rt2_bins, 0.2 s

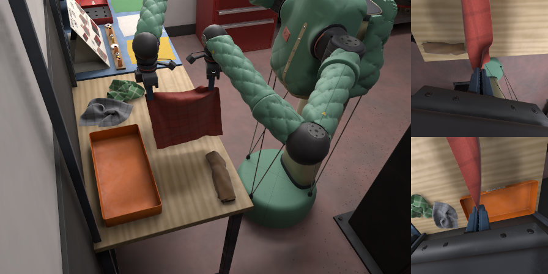R 804 152 1158, 0 2 -100, -1 100 2, 2. L 566 152 1159, 0 0 -100, -28 -96 0, 3. Base. Camera 966 1177 2011, -25 -65 -72, -95 31 5

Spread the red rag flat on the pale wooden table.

0 128 115 120 131 128 127 254 128 116 119 128 128 122 242 128 128 128
